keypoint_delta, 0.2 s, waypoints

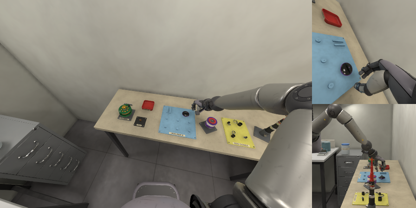R 252 535 409, 0 100 0, -19 0 98, 20, tips 12 23 104, 20 55 105, 5 56 105, -8 34 56. Base. Camera 621, 0 75 66, 100 0 0

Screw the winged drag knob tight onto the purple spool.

R460522527490500496511500506t500500500i500500500m500500500r500500500 B500500500
